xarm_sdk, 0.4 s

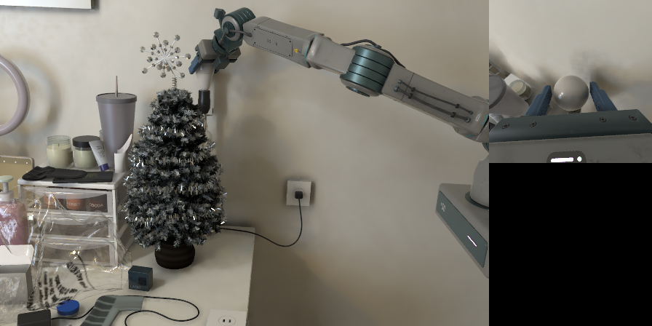R 816 -293 500, 48 -66 -58, -81 -58 -1, 65. Camera 622 1154 668, 4 -96 -29, -100 -6 4
arm.set_servo_cartesian([816.1, -293.4, 500.3, -179.5, -54.5, -54.7])
arm.set_gripper_position(505)

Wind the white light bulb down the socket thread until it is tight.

arm.set_servo_cartesian([814.6, -292.3, 499.0, -179.5, -54.4, -24.7])
